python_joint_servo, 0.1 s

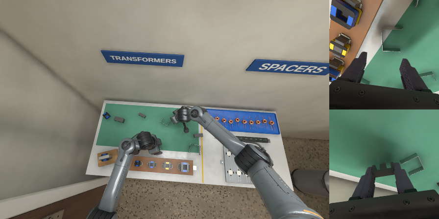R joints 31 17 -57 65 -42 -45 58, 500 -73 844, 24 14 -96, -55 83 -2, 41. L joints -10 -3 -12 95 -56 -79 -5, 311 40 877, -2 -24 -97, 95 29 -9, 70. Torso joints 626. Base. Head 0 69. Camera 216 0 1733, 36 0 -93, 0 -100 0
right.servo_j([0.543, 0.295, -1.002, 1.143, -0.726, -0.788, 1.020])
right.gripper.move(0.041)
left.servo_j([-0.174, -0.046, -0.216, 1.655, -0.974, -1.378, -0.093])
left.gripper.move(0.070)
torso.move(0.626)
base.move(0.000, 0.000, 0.000)
head.move(0.001, 1.201)

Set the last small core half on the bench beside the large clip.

right.servo_j([0.527, 0.320, -1.048, 1.228, -0.804, -0.764, 0.939])
right.gripper.move(0.036)
left.servo_j([-0.060, -0.064, -0.156, 1.548, -0.899, -1.430, -0.049])
